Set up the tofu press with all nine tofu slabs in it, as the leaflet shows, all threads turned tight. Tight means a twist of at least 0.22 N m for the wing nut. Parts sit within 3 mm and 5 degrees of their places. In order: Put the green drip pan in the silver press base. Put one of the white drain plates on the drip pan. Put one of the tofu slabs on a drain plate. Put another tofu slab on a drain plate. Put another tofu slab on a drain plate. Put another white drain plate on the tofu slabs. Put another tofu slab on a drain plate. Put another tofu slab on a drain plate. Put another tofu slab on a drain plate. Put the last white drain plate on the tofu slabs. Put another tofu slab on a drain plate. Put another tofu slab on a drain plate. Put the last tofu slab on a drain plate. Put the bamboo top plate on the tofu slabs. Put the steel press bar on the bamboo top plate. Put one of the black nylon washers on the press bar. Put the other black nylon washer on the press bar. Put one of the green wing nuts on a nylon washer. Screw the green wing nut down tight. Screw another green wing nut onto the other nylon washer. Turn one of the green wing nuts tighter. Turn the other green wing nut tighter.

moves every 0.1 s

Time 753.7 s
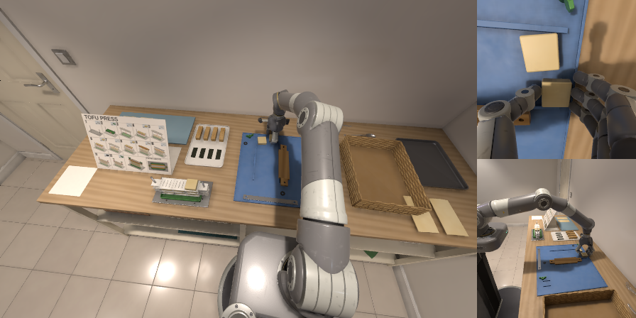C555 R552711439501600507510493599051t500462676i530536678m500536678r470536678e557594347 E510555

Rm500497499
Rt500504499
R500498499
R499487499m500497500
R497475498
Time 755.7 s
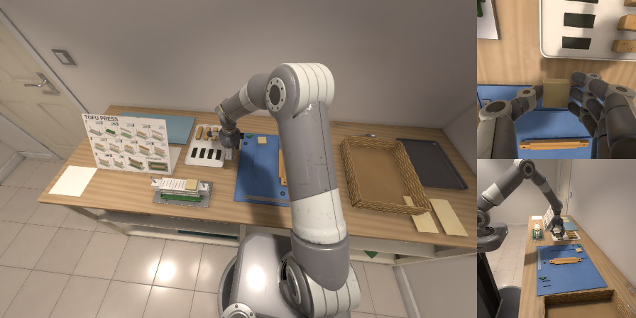C555 R488690393501600508510492599046t500465676i530532678m500534678r470533678e528556326 E510555

R459492470
R458491470t500501500i500501500m500499500
R458492470
R458491471
R459492470
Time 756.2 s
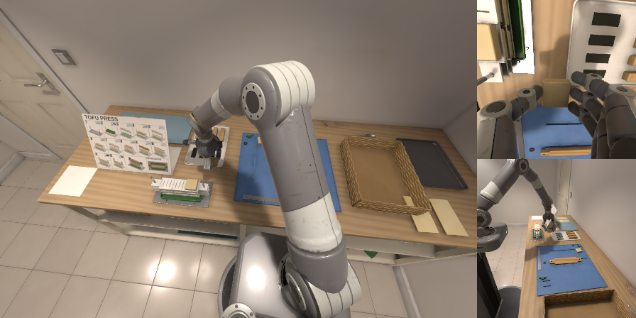C555 R464686377501600508510492599046t500465676i530533678m500534678r470533678e516551318 E510555

R459492470
R458492470
R458492470t500501500e482500489
R458493470r500500501
R459495471
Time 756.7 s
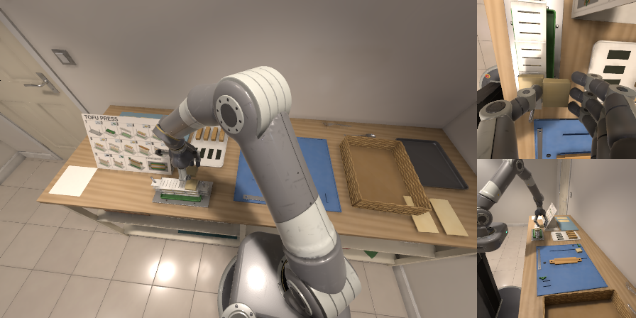C555 R441682360501600507510493599046t500464676i530533678m500534678r470533678e505550311 E510555

R460497471
R467498477r500499499
R477498484r500499499
R489499492
R497500497
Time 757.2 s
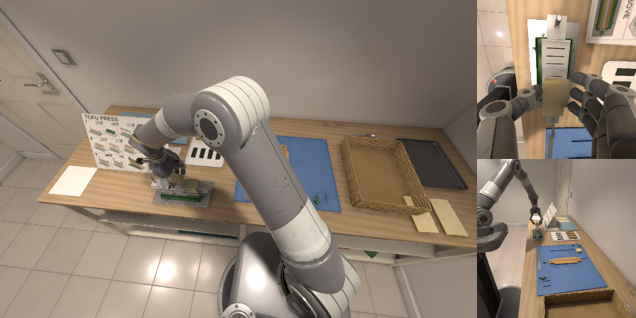C555 R428681351501600507510492599046t500464676i530533678m500534678r470533678e497552307 E510555

hold
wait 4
R501500500
hold
R501499500
hold
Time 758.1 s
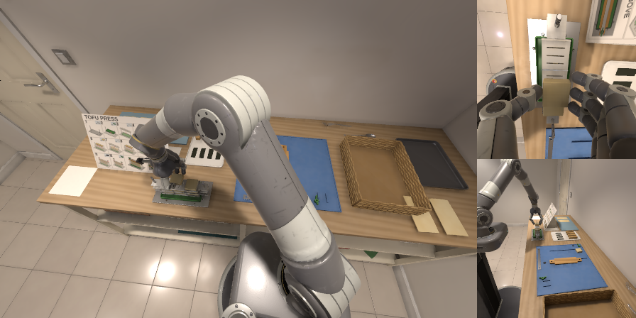C555 R429681351500600507510493599046t500464676i530533678m500534678r470533678e497552307 E510555

hold
R500511499500499500500
R500522499500498500500
R500523500
R500517501m500499500
